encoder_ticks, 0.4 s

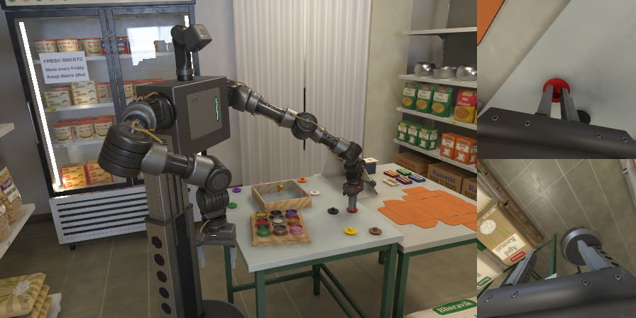R joints 92 57 -119 119 -65 -12 37, 400 -381 177, 0 0 -100, -93 -37 0, 80. L joints 68 20 -130 21 -47 32 -84, 610 447 22, 0 0 -100, -26 -96 0, 16. Torso joints 926. Camera 913 -1105 786, -48 82 -31, 87 49 -5
3093,2701,692,3404,1310,1910,2471,80,2819,2281,565,2289,1516,2410,1095,16,926

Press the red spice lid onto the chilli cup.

3094,2701,692,3406,1309,1909,2473,80,2852,2344,670,2427,1464,2283,1072,0,926
